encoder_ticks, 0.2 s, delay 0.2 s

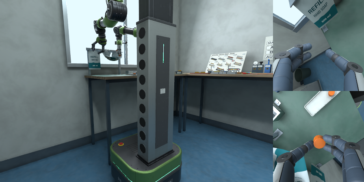R joints -25 5 101 -30 -87 -124, 494 -78 1037, -7 3 -100, -82 57 8, 18, tips 0 -17 144, 12 18 146, -12 17 146. L joints -5 -20 121 18 -80 44, 465 182 1046, 73 15 -66, -39 -70 -59, 32, tips 0 25 146, 12 -24 147, -12 -24 147. Torso joints 836. Base. Camera -779 665 864, 79 -59 -15, -60 -80 -1
1761,2106,3195,1701,1055,637,18,0,-17,144,12,18,146,-12,17,146,1988,1816,3421,2254,1138,2551,32,0,25,146,12,-24,147,-12,-24,147,836,0,0,2048

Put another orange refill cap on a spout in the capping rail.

1768,2230,3181,1784,1074,441,3,0,-8,140,12,10,143,-12,9,143,1989,1816,3421,2254,1138,2551,31,0,25,146,12,-23,146,-12,-24,147,836,0,0,2048
